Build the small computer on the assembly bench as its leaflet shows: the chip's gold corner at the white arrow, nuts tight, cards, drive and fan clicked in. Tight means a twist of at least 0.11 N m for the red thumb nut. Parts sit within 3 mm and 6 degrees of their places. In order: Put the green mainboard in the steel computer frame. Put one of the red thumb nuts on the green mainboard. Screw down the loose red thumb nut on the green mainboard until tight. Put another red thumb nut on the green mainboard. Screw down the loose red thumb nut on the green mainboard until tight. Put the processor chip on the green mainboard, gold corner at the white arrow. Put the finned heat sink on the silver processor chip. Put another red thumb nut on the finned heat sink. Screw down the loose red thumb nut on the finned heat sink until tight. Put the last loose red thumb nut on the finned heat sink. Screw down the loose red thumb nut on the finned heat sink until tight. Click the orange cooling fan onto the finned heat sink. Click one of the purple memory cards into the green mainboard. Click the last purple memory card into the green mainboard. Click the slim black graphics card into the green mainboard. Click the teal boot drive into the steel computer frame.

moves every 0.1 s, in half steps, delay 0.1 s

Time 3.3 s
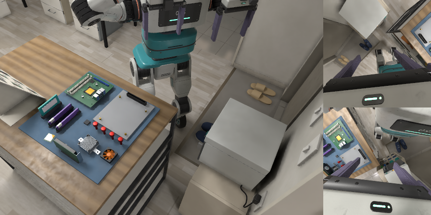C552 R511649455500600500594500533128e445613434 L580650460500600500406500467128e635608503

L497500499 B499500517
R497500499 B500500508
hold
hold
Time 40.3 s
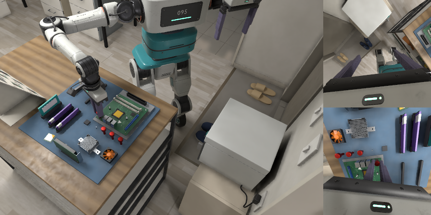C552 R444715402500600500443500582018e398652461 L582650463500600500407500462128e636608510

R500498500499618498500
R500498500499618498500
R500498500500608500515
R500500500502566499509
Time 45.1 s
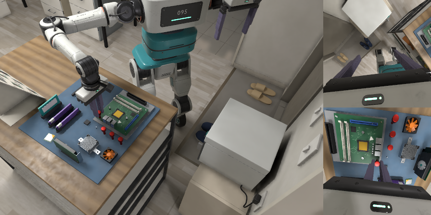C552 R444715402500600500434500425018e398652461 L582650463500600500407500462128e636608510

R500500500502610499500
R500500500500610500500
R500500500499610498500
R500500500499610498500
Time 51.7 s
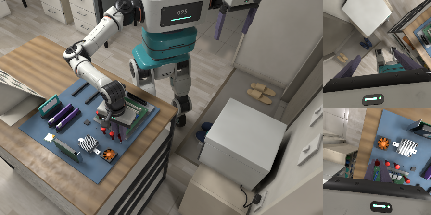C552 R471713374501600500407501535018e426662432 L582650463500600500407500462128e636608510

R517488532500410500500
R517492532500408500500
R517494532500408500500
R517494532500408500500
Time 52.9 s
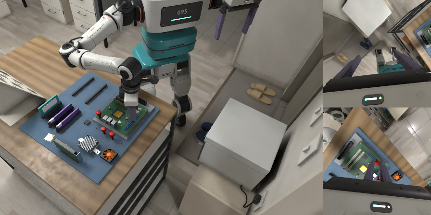C552 R483706394500600500514500401018e423660434 L582650463500600500407500463128e636608510

R517494532500406500500e496484500
R518494529500408500500e496482500
R518494529500408500500e499486498
R517494532502408499500e502494499
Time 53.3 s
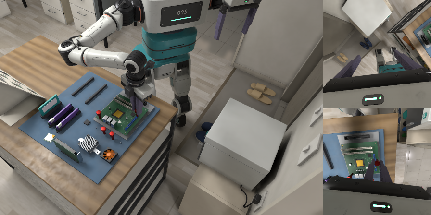C552 R487705401500600500576500435018e422658434 L582650463500600500407500463128e636608510

R517494532502408499500
R519496531500406500500
R517496532500406500500
R517496532500408500500
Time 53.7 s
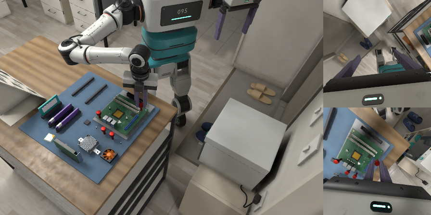C552 R491704408500600500600500500018e423657433 L582650463500600500407500463128e636607510

R518500529500412500500e506486494
R515514524501428502500e504486495
R510528518500448500500
R505534509500472500500
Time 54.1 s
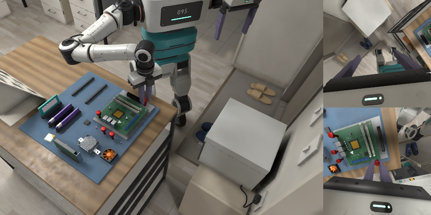C552 R494705414500600500580500560018e424655432 L582650463500600500407500462128e636607510

R501530502
R500516500
hold
hold
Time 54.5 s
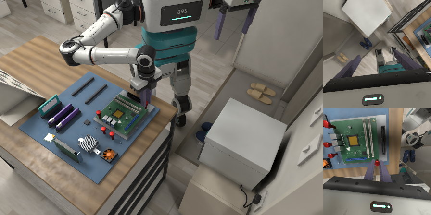C552 R495711415500600500572500569018e423657433 L582650463500600500407500463128e636607510

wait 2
R500502500
R500506500499498498500
R500510500
R500510500500500500500
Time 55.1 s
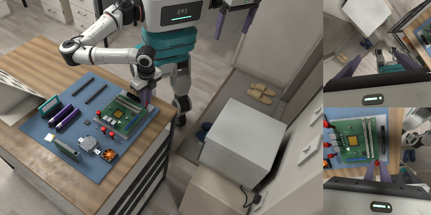C552 R495711415500600500572500569018e423658433 L582650463500600500407500462128e636607510

R500508500
R500508500
R500508500
hold
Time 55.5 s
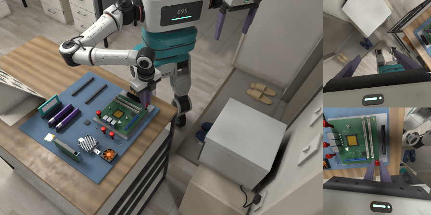C552 R495713415500600500572500570018e423658433 L582650463500600500407500462128e636607510

hold
R500502500502546499500
R500502500502592499500
R500502500500608500500
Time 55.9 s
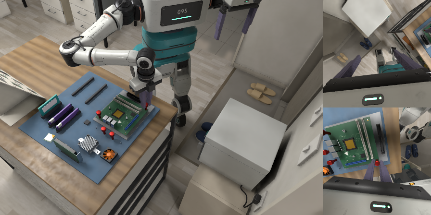C552 R495713415500600500586500551018e423659433 L582650463500600500407500463128e636607510

R500502500500610500500
R500502500502610499500
R500502500502608499500e496496500
R500502500500608500500
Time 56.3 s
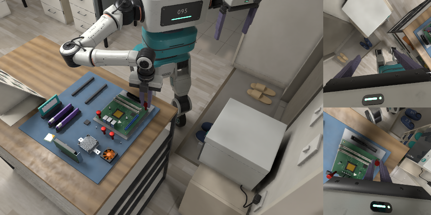C552 R495713415500600500596500471018e423660433 L582650463500600500407500462128e636607510

R500502500500610500500
R500502500500610500500
R500502500499610498500
R500502500499610498500
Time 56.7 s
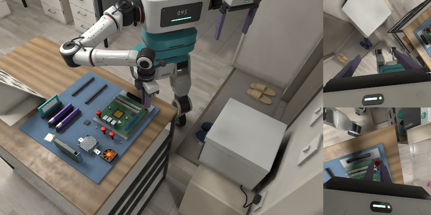C552 R495713415500600500543500410018e423659433 L582650463500600500407500463128e636608510

R500502500502608499500
R500502500502608499500
R500502500500610500500
R500502500500610500500
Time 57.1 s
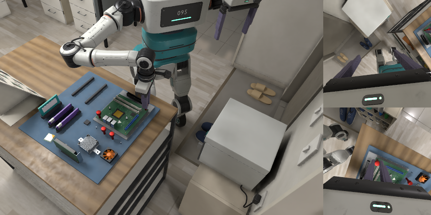C552 R495714415500600500472500404018e423660433 L582650463500600500407500463128e636608510

R500502500500608500500e498496501
R500502500500608500500
R500502500502610499500
R500502500502610499500
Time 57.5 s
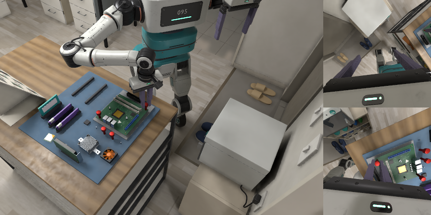C552 R495714415500600500406500466018e423660433 L582650463500600500407500462128e636608510

R500502500500608500500
R500502500500608500500
R500502500500610500500
R500502500500610500500
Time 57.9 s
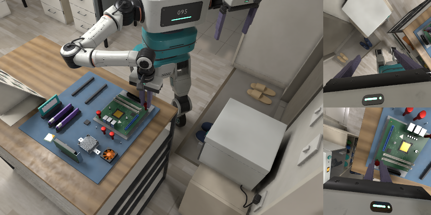C552 R495714415500600500411500546018e423661433 L582650463500600500407500462128e636608510

R500502500502608499500e500498500
R500502500502608499500
R500502500500602500515
R500502500500564500509
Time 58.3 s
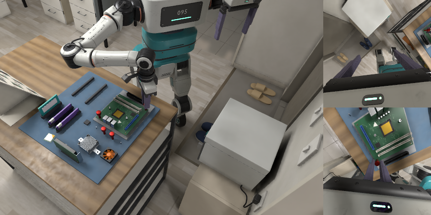C552 R495714415500600500464500593018e423661433 L582650463500600500407500462128e636608510

hold
hold
R500500500500500500500
hold
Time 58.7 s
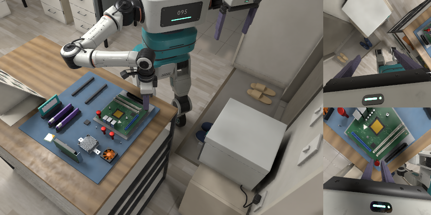C552 R495714415500600500492500600027e423661433 L582650463500600500407500463128e636608510

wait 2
R500500500500450500500
R500500500500402500500
R500500500500386500500
R500500500500384500500
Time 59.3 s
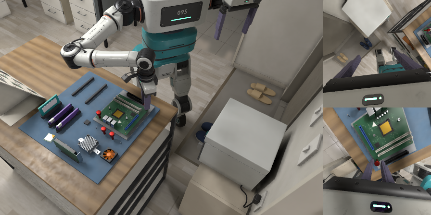C552 R495714415500600500467500594027e423661433 L582650463500600500407500463128e636608510

R500500500499384498500e498494501
R500500500499384498500
R500500500497384499500
R500500500498384501500
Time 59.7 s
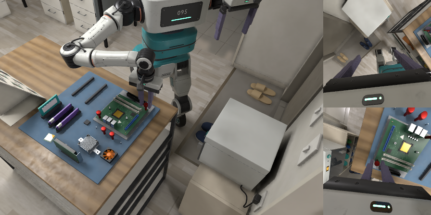C552 R495714415501600500403500524027e423661433 L582650463500600500407500462128e636608510

R500500500500384500500
R500500500500382500500e502494499
R500500500500382500500
R500500500500384500500
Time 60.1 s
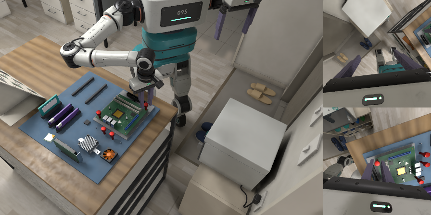C552 R495714415500600500420500440027e423660433 L582650463500600500407500463128e636608510

R500500500500384500500
R500500500500384500500
R500500500500384500500
R500500500499384498500e498492501
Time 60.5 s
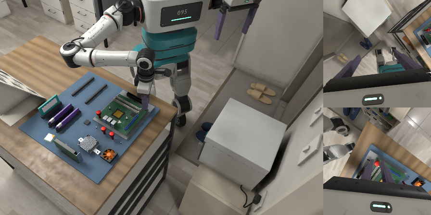C552 R495714415500600500496500400027e423660433 L582650463500600500407500463128e636608510

R500500500499384498500
R500500500500384500500
R500500500498384501500
R500500500498384501500
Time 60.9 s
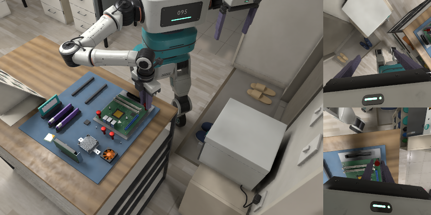C552 R495714415501600500575500434027e423659433 L582650463500600500407500462128e636608510

R500500500500384500500
R500500500500384500500
R500500500500384500500
R500500500498384501500e502494499
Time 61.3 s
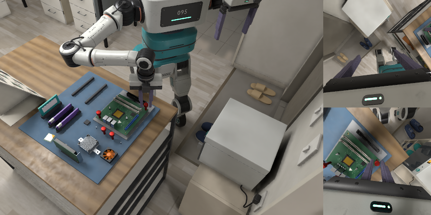C552 R495714415501600500599499516027e423659433 L582650463500600500407500462128e636608510

R500500500498384501500
R500500500500392500473
R500500500500432500500
R500500500
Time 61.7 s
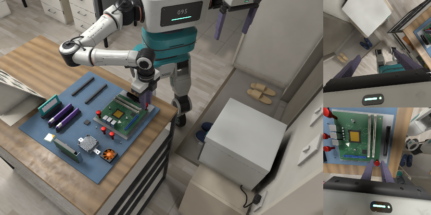C552 R495714415500600500552500585027e423659433 L582650463500600500407500462128e636608510

hold
hold
R500500500500500500500
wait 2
R500500500500550500500
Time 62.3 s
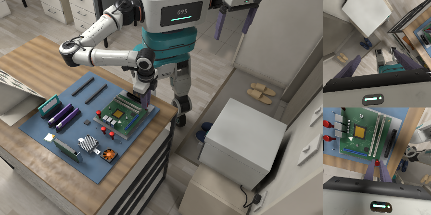C552 R495714415501600500543500590018e423659433 L582650463500600500407500462128e636608510

R500500500500598500500
R500500500500614500500
R500500500500616500500e502496499
R500500500500616500500
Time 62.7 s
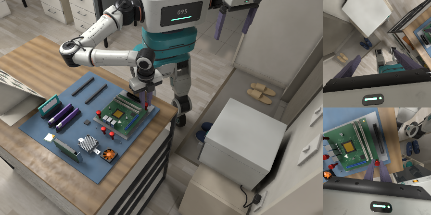C552 R495714415500600500591500542018e423659434 L582650463500600500407500462128e636608510

R500500500502616499500
R500500500502616499500
R500500500502616499500
R500500500500618500500
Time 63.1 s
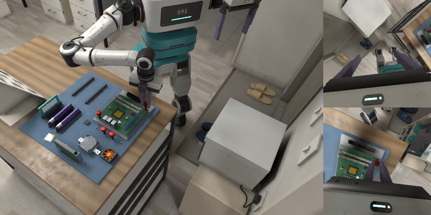C552 R495714415500600500590500456018e423659434 L582650463500600500407500463128e636607510

R500500500500618500500
R500500500502616499500e496494500
R500500500502616499500
R500500500500616500500
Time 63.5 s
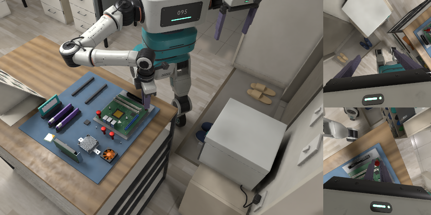C552 R495714415500600500522500403018e423659433 L582651463500600500407500462128e636608510

R500500500500616500500
R500500500502616499500
R500500500502616499500
R500500500500616500500
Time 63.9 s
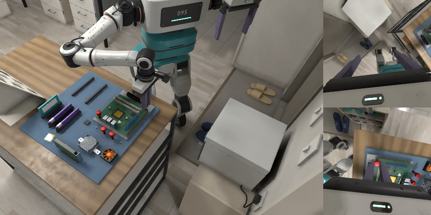C552 R495714415500600500439500421018e423660433 L582650463500600500407500463128e636608510

R500500500500618500500
R500500500502618499500
R500500500502616499500
R500500500500616500500e498498501
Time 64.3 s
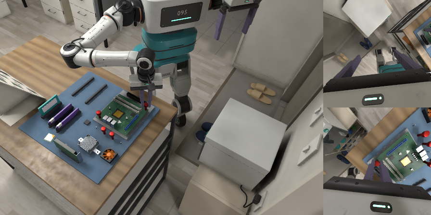C552 R495714415500600500400500498018e423661433 L582650463500600500407500463128e636608510

R500500500500616500500
R500500500502616499500
R500500500500616500500
R500500500500616500500
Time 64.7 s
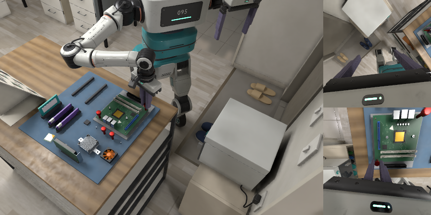C552 R495714415500600500427500568018e423661433 L582650463500600500407500462128e636608510

R500500500500608500514
R500500500500568500509e496494500
R500500500500524500500
hold
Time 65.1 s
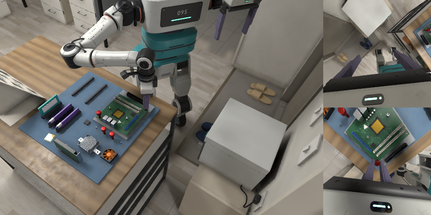C552 R495714415500600500491500600018e423661433 L582651463500600500407500462128e636608510

hold
hold
hold
hold
R500500500500450500500
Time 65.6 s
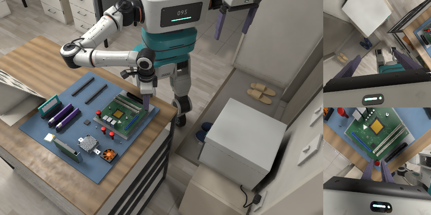C552 R495714415500600500493500600027e423661433 L582650463500600500407500463128e636608510

R500500500500402500500
R500500500500386500500
R500500500500384500500
R500500500500384500500
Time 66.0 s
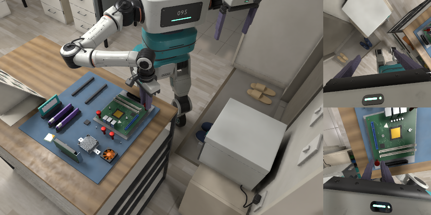C552 R495714415500600500431500572027e423661433 L582650463500600500407500463128e636608510

R500500500500384500500
R500500500500382500500
R500500500499382498500
R500500500499384498500e496492502
